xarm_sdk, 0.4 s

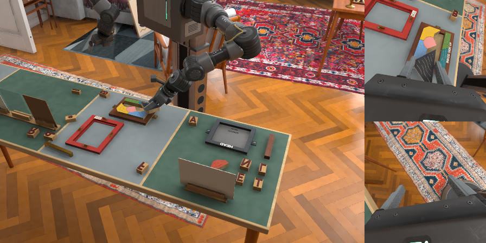R 350 -260 90, -4 -57 -82, -100 8 0, 110. L 485 351 78, 36 -60 -72, -86 -51 -1, 48. Base. Camera 1228 1342 959, -54 -57 -62, -73 69 0
right.set_servo_cartesian([349.8, -260.3, 90.2, -179.9, -35.1, -94.6])
right.set_gripper_position(850)
left.set_servo_cartesian([484.7, 350.9, 78.0, -179.5, -44.1, -60.0])
left.set_gripper_position(371)
base.move(0.0, 0.0, 0.0)

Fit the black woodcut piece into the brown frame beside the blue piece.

right.set_servo_cartesian([349.9, -260.4, 90.1, -179.9, -35.1, -94.6])
left.set_servo_cartesian([487.8, 293.5, 70.9, -180.2, -44.0, -65.1])
left.set_gripper_position(326)
base.move(0.2, 0.0, 0.0)
